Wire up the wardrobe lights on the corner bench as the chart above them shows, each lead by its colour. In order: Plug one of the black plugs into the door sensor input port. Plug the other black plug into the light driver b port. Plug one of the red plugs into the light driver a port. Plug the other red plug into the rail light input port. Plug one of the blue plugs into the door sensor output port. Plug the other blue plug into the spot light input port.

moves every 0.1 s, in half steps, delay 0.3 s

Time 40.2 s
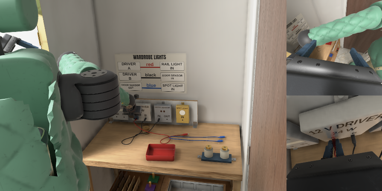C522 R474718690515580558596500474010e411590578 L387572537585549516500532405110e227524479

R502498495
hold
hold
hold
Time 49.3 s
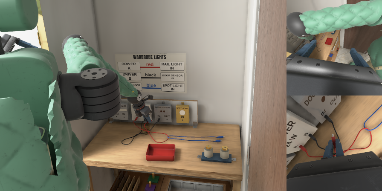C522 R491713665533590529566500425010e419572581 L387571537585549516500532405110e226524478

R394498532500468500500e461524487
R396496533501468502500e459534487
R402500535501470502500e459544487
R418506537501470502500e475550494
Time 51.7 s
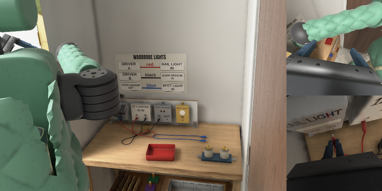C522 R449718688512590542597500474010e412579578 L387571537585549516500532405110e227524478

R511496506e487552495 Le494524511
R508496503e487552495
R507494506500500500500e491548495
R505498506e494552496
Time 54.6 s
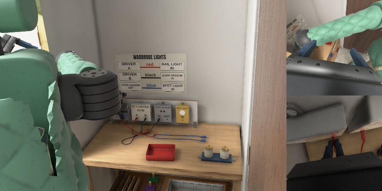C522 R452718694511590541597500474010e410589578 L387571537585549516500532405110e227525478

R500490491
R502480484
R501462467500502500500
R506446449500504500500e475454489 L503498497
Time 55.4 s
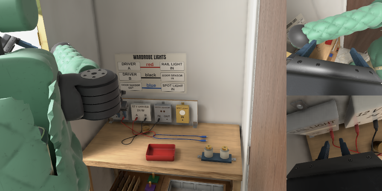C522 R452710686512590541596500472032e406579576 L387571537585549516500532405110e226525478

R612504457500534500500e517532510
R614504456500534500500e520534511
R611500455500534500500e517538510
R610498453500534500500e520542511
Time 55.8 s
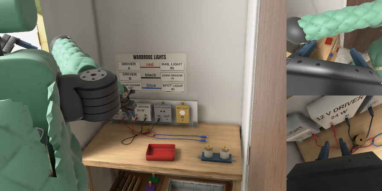C522 R470707676520590538589500453032e408571576 L387571537585549516500532405110e227525479

R609500454500534500500e525546513
R612500452500534500500
R613500454502534499500
R609504456502534499500e530558513
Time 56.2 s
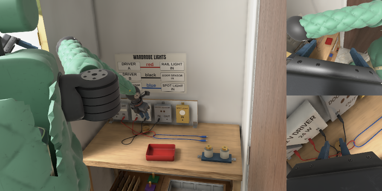C522 R492708668529590532575500434032e413573578 L387572537585549516500532405110e226525478

R611504455500534500500e534554511
R612500452500534500500e535554511
R610500453500534500500e540554511
R609500454500534500500e544560511
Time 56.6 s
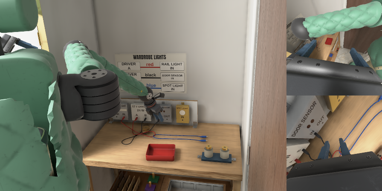C522 R514709659536590525556500417032e419578581 L387571537585549516500532405110e226525478

R607502455500534500500e548558509
R609500454500534500500e552562509
R609502454501534497500e556558508
R608504452499534498500
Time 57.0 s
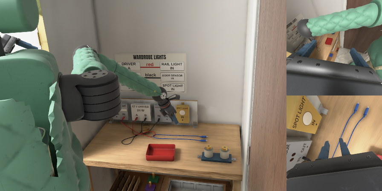C522 R536710651541590515535500406032e428585584 L387571537585549516500532405110e226526478

R601502457500534500500
R591514459500534500500e562566501
R566526471502532499500
R538538481502528499500
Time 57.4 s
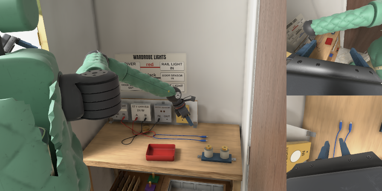C522 R558710642544590505511500401032e439593586 L387571537585549516500532405110e226525478

R512540488500522500500
R504524494500512500500
R499510498500506500500
hold
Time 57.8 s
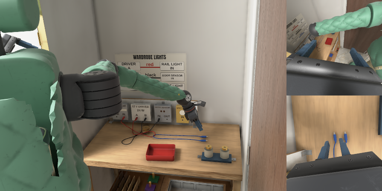C522 R570717637544590495489500401032e449604586 L387571537585549516500532405110e226526478

hold
hold
hold
hold
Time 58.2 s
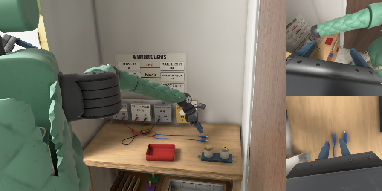C522 R570720637544590493485500401032e450609585 L387572537585549516500532405110e226526478

R501498497
R497496497
hold
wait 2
R503502497
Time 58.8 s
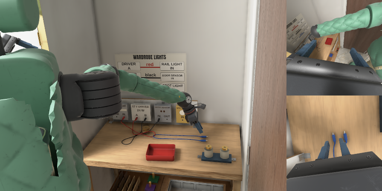C522 R569720637544590493485500401032e449609585 L387571537585549516500532405110e226526478

R507506497
R512514497
R516522497
R514534498e530536493
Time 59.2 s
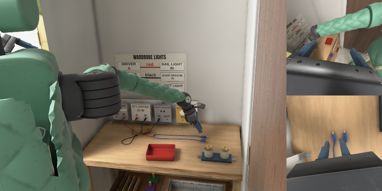C522 R569720637544590493485500401032e449609585 L387571537585549516500532405110e226526478

R512538497
R507532497
R503520497
hold
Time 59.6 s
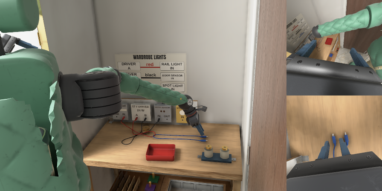C522 R572724636544590493485500401032e453613584 L387571537585549516500532405110e226526478

R499500498
R499498498502498499468
hold
hold
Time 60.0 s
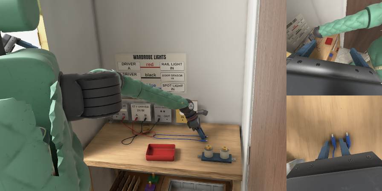C522 R573730636544590493485500401032e455616584 L387571537585549516500532405110e226526478

hold
hold
hold
R501486497
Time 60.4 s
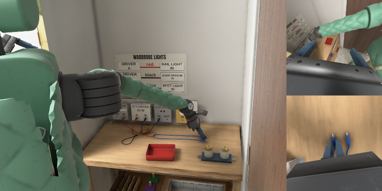C522 R572730636544590494485500401011e454616584 L387571537585549516500532405110e226526478

R501472497
R496444502501496502500
R489426505500488500500e483450510
R467426515500474500500
R444442523500458500500
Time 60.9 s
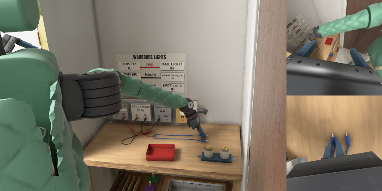C522 R572727636544590494486500401010e453615584 L387571537585549516500532405110e226526478

R425466533498448501500
R418486537498446501500e468450501
R409496541500444500500e464458498
R412496539500446500500e448492492
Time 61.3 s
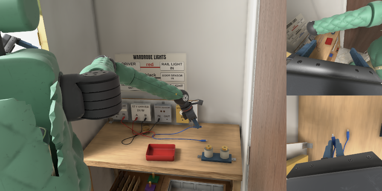C522 R564714640544590504508501400010e446599586 L387571537585549516500532405110e226526478

R408498539499444503500e440512489
R413500535499444503500
R408496539501442502500
R412496537500442500500
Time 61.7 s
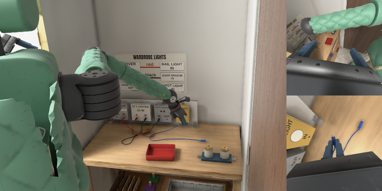C522 R548713648540590518541500409010e438588586 L387571537585549516500532405110e226526478

R416502537500442500500
R430508540500444500500
R456518548500446500500e514532502
R483524551501452502500
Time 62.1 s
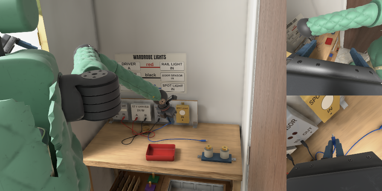C522 R526713657528590533577500436010e429584584 L387571537585549516500532405110e226526478

R501522541501464502500
R506514524501478502500e523548503
R505504506500490500500e509538500
Re504528500
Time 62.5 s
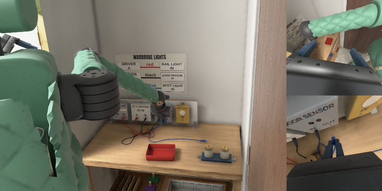C522 R518717667514590541594500467010e429588584 L387571537585549516500532405110e226525478

hold
hold
hold
hold
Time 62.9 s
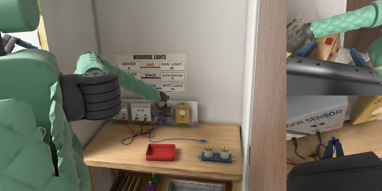C522 R518718669511590542597500474010e431593584 L387571537585549516500532405110e226526478

R505502498
R505502498
hold
hold
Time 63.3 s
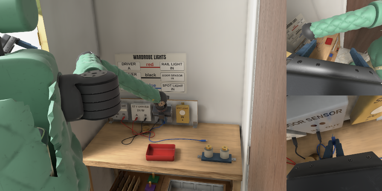C522 R518718669512590542596500474010e431593584 L387571537585549516500532405110e226526478

hold
R504498498
R508498503
R511498504502500499500
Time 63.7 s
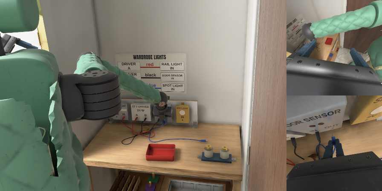C522 R519718669512590542596500474010e431593584 L387571537585549516500532405110e226526478

R511498506
R510498507
R508496508503500501500
R505496506
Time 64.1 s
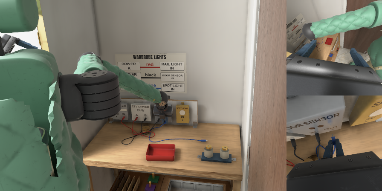C522 R520718670512590542596499474010e432594584 L387571537585549516500532405110e226526478

R503498507
R504498509
R504498509
R506498508
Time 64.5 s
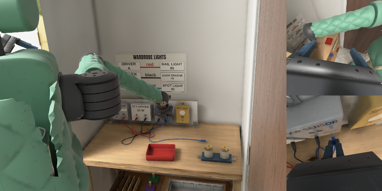C522 R521718672512589543596500473010e434594584 L387571537585549516500532405110e226526478

R507498510
R508498512
R508498512
R508498514
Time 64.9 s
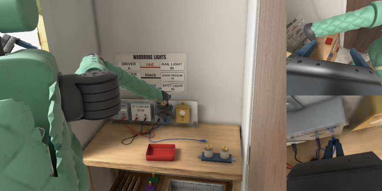C522 R521718674512590543596500474010e435595585 L387571537585549516500532405110e226526478

R509498516
R510498517e518512501
R509498516
R502498499502500499500
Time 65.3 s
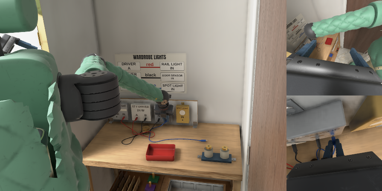C522 R521718674511590542596500474010e436596585 L387571536585549516500532405110e226526478

hold
R501498497
hold
hold
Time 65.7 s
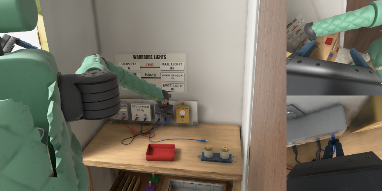C522 R522718675511590542597500474010e437596585 L387572537585549516500532405110e226525479

hold
R503498497502500499500
hold
hold
